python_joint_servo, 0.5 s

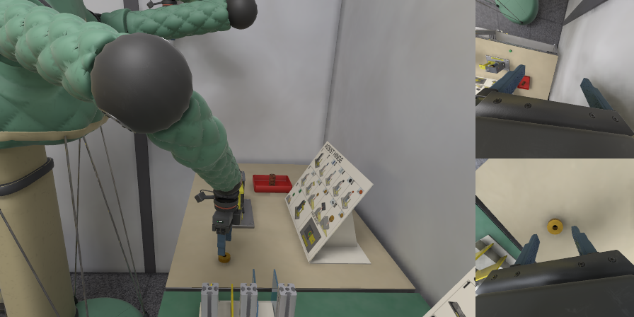R joints 83 45 -126 115 -116 56 -86, 581 -207 59, 0 0 -100, 23 97 0, 64. L joints 98 -7 63 137 64 102 46, 301 575 642, 0 0 -100, 0 100 0, 110. Torso joints 864. Base. Camera 586 -992 602, 3 94 -33, 100 -2 3
right.servo_j([1.442, 0.780, -2.197, 2.011, -2.026, 0.983, -1.505])
right.gripper.move(0.064)
left.servo_j([1.719, -0.127, 1.106, 2.388, 1.114, 1.785, 0.798])
left.gripper.move(0.110)
torso.move(0.864)
base.move(0.000, 0.000, 0.000)

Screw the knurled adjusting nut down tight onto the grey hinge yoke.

right.servo_j([1.399, 0.759, -2.197, 1.969, -2.054, 0.960, -1.500])
